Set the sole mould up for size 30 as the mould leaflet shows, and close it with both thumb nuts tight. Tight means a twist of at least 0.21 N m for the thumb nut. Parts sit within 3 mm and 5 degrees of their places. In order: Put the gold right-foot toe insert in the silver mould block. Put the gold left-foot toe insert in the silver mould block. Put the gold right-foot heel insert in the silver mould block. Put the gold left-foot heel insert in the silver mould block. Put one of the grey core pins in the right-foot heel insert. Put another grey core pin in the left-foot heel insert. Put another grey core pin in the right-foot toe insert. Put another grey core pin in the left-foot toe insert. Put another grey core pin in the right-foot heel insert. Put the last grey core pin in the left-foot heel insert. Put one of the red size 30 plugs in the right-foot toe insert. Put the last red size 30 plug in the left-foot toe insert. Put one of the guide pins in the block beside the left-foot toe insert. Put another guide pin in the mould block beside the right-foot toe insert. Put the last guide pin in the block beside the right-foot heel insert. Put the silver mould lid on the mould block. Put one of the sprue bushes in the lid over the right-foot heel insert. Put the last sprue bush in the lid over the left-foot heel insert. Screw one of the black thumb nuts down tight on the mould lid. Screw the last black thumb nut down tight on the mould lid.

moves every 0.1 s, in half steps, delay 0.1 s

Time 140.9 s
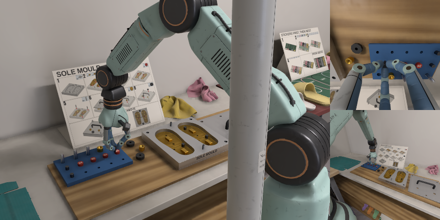C527 R465643471499600501400499491007t500488646i510506646m491505646e517524428

R577500572
R577500572
R577500573
R579500573
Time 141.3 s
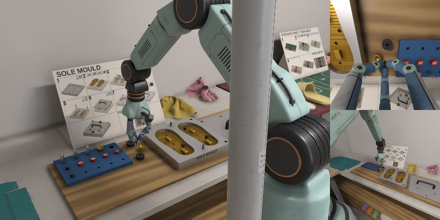C527 R482643487499600501400499491007t500488646i510506646m491505646e525524436

R578502569
R575506568
R570508566
R552512550
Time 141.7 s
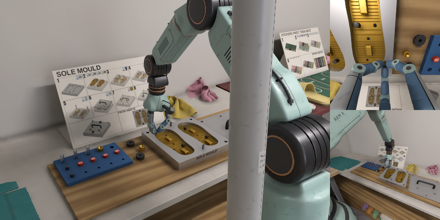C527 R498643502499600500400499491007t500488646i510506646m491505646e532526443

R532516530
R514510513
hold
hold
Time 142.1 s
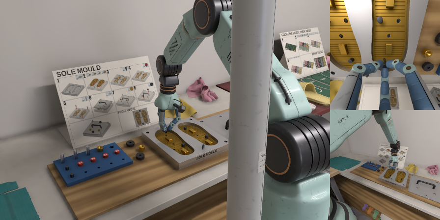C527 R506646510499600501400499491007t500488646i510506646m491505646e536530448

hold
R498508501501500497500
R498516501500500496500
R498516501
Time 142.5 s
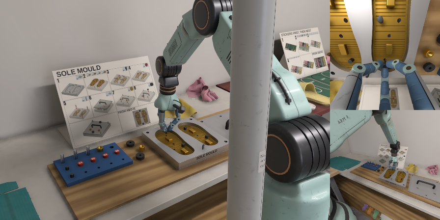C527 R506647510501600501400501491007t500488646i510506646m491505646e536530448

R498510501
R500510500
R500512500
R500512500
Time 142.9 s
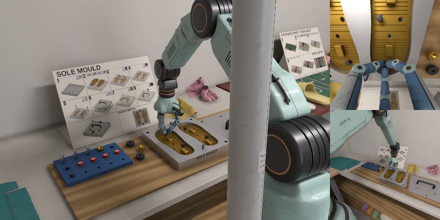C527 R506650510501600501400501491007t500488646i510506646m491505646e535532449

R500510500
R500506500
hold
hold
